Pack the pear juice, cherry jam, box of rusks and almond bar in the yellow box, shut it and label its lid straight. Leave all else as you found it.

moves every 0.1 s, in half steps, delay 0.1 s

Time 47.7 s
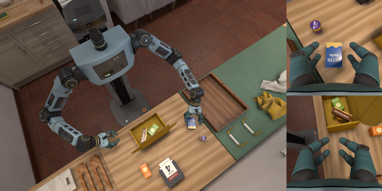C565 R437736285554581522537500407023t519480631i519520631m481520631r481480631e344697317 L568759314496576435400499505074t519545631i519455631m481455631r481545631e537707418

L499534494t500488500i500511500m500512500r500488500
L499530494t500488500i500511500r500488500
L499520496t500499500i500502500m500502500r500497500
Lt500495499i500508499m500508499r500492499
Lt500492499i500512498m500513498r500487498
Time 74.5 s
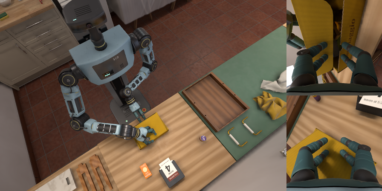C565 R495745289565576494460528413030t518477631i519523631m481523631r481478631e384711310 L478752321544557431470582548033t518526631i519476631m481476631r481526631e496729421

R489516515471500485500 L496528507i500495501
R489516515473498484500 L496526507m500496500
R491516515473498484500 L498516507i500494501m500496501
R491516513474498486500 L498506507m500496501
R493516512479500489500 L500494515
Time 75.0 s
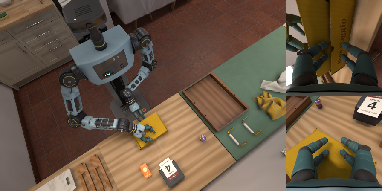C565 R493747291574565480462515409030t518477631i519523631m481523631r481478630e377715315 L477757322544557431470582548033t518526631i519476631m481475631r481526631e496729423

R492516510482500492500r500498501 L504484524i500493501m500495501
R494516508484500494500 L512478532e520494524
R494514510484498494500 L519472534i500495501e527492526
R494516510485500491500r500498501 L530470536i500501500m500501500
R492516510485500491500 L539466533i500503499m500503499
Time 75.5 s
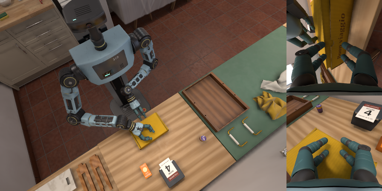C565 R493749293578556472463505407030t518477631i519523631m481523631r481478631e374718320 L479754328544557431469582548040t518526631i519470632m481471632r481526631e500728428

R494516508488500493500 L545464532i500504499
R494516508491500496500e491506513 L544466528
L530478519i500502500m500501500
Rr500501500 L515488511
Rr500501500
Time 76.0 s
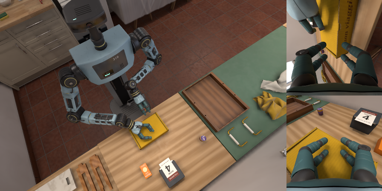C565 R492750294581549468464499407030t518477631i519523631m481524631r481476631e372719323 L487747334544557431469582548036t518526631i519473631m481474631r481526631e506725434

hold
hold
Rm500498500
Rr500501499
hold
L500502498
Rm500497500
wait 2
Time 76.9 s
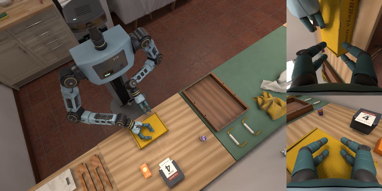C565 R492750294581549468464499407030t518477631i519523631m481524631r481477631e372719323 L487747334544557431469582548035t518526631i519474631m481474631r481526631e506725434

R496488501500500502500 L504496493504504509500t500495500i500505500m500505500r500495500
R496468501497500505500t500504500i500496500m500494500r500503501 L511492485507508521500
R498456500489496513500t500504499i500494498m500494498r500504499 L518486475510512531500i500505500m500505500
R500458500479494522500t500507498i500489497m500491497r500510498 L521484470513514536500t500495500i500505500m500505500r500495500
R501470496470490528500t501500500i500499500m500499500r500500501 L523482467514516540500t500495500i500505500m500505500r500495500
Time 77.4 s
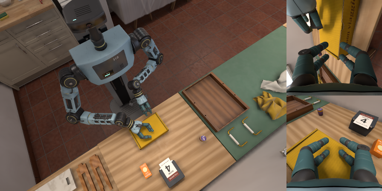C565 R491745294578553467466491406021t518481630i519518630m481518630r481481630e373717320 L490746330531567432461574555025t518520631i519479631m481479631r481521631e510724432

R503478489466490529500t500502500i500497500m500497500r500503500 L525482467515518542500i500505500m500505500e547484472
R507480480464490530500t500498501i500503501m500503501r500498501 L527482466515518542500t500495500i500505500m500505500r500495500e550480471
R512482472464490530500i500502501m500502501r500499500 L529484466515516542500t500495500i500505500m500505500r500495500
R514484466464490530500t500499501m500503501 L529486468515516544500i500505500m500505500
R516488459466490529500 L531488467513516544500t500495500i500505500m500505500r500495500
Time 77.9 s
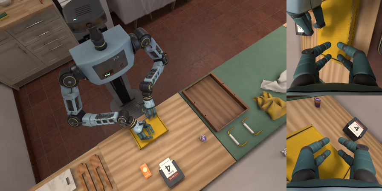C565 R493741289568559457478461411021t518481631i519518631m481518631r481482631e379714314 L495743322501579439448553568010t518513631i519486631m481486631r481514631e519721425

R519492452466490527500e543476466 L533486467513516544500t500495500i500505500m500505500r500495500
R523498445464490528500 L535488468513516542500t500495500i500505500m500505500
R527502442464490528500 L538490470515516542500t500495500i500505500m500505500r500495500
R528508437464492528500 L540492471513516542500t500496500i500505500m500505500r500495500
R530516439464492528500 L547494472513516544500i500504500m500504500r500495500
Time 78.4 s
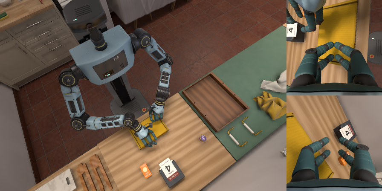C565 R498741276559560446495436424022t519481632i519519631m481519631r481481631e389709308 L502741315469580449444528578000t518506631i519492631m481493631r481508631e525717417

R530524441461492526500 L551496475513516544500t500497499i500505498m500504499r500496499
R531530443461492526500 L561498480511518543500t500495498i500507497m500506497r500495497
R529538445461492526500 L569500487508518541500m500506497r500495497
R529544451461494526500e564488507 L565502498505514536500
R528550456463494524500 L555500505503512528500
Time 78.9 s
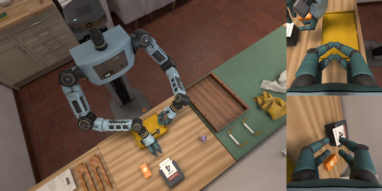C565 R505748263551554433514418445022t519481632i519519631m481519631r481481631e401707308 L515741311439569461450504586000t518505631i519493631m481494631r481507631e529713406

R524546465468496520500 L533500506500508516500
R517538477475496517500 Lt500496498i500506497r500495498
R508524490484498510500 L502500501500500502500
R501512498 Lt500497498i500505497
Lm500504498
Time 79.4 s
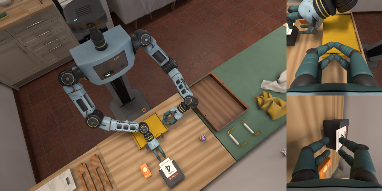C565 R509755258547547425525412461022t519481632i519519631m481519631r481481631e411706311 L520741312433564463452500588000t518505631i519493631m481494631r481507631e529712404

L496498501r500496498
Li500505498
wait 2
Lt500498499
L497498503
hold
Li500504498
hold
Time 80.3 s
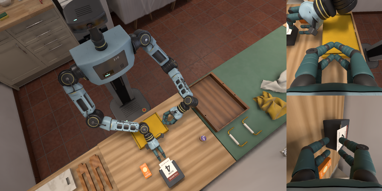C565 R509755258547547425525412460022t519481632i519519631m481519631r481481631e411706311 L519741312433564463452500588000t518506631i519493631m481494631r481507631e529712404

hold
R504500491
R512502481t500502499i500499500m500499500
R516502473t500505499i500495499m500495499r500505499 Lm500503498
R517502471t500506500i500495500m500495500r500504500
R516500473i500495500 Lr500497498
R515500476t500504500i500496500m500496500r500503500 Lt500498499
